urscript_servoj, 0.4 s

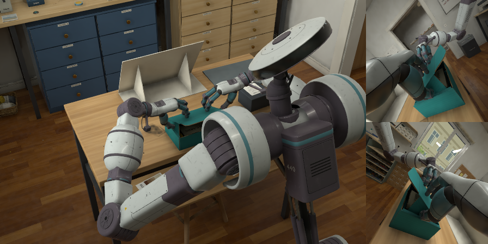R joints 50 40 -25 116 96 -63 -47, 597 -55 977, 11 50 -86, 6 86 51, 54, tips 22 20 153, 30 94 155, 6 95 154. L joints 46 42 -18 115 101 -68 -52, 598 117 977, 11 -50 -86, -6 86 -50, 54, tips 21 -20 153, 30 -95 154, 6 -95 154. Torso joints 463. Base. Camera -710 718 2101, 71 -34 -62, -45 -89 -2
servoj([0.8713, 0.6939, -0.4341, 2.0312, 1.6766, -1.1063, -0.8224]) # right
rq_move(140) # right
set_thumb([0.022, 0.020, 0.153]) # right
set_index([0.030, 0.094, 0.155]) # right
set_middle([0.006, 0.095, 0.154]) # right
servoj([0.8041, 0.7358, -0.3069, 2.0050, 1.7593, -1.1891, -0.9114]) # left
rq_move(139) # left
set_thumb([0.021, -0.020, 0.153]) # left
set_index([0.030, -0.095, 0.154]) # left
set_middle([0.006, -0.095, 0.154]) # left
set_torso([0.463])
set_base([0.000, 0.000, 0.0000])

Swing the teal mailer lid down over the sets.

servoj([0.8550, 0.7371, -0.4106, 2.0949, 1.6671, -1.0947, -0.7336]) # right
rq_move(153) # right
set_thumb([0.021, 0.026, 0.153]) # right
set_middle([0.005, 0.094, 0.154]) # right
servoj([0.8003, 0.8180, -0.2636, 2.0783, 1.7792, -1.1732, -0.7535]) # left
rq_move(49) # left
set_thumb([0.022, 0.004, 0.154]) # left
set_index([0.030, -0.121, 0.155]) # left
set_middle([0.006, -0.122, 0.156]) # left
set_torso([0.464])
set_base([0.000, 0.000, -0.0004])
